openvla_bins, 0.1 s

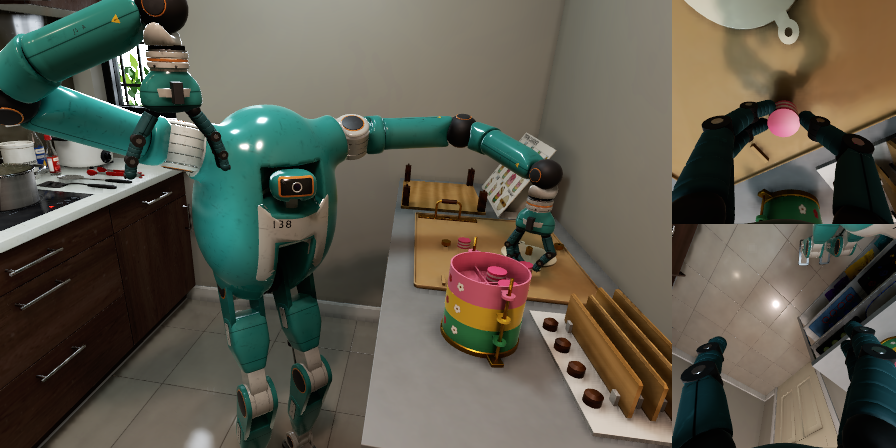R -260 -98 683, -3 93 36, 83 -18 53, 126, tips 0 -75 146, 12 74 147, -12 74 147. L 494 100 1065, -2 93 36, 70 27 -66, 28, tips 0 25 145, 12 -17 146, -12 -24 147. Base. Camera 519, 3 -93 -36

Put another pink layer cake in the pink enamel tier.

128 128 128 128 128 128 255 128 128 128 128 128 128 128 128 128 121 118 115 128 130 129 26 128 128 128 128 128 128 128 128 128 128 128 128
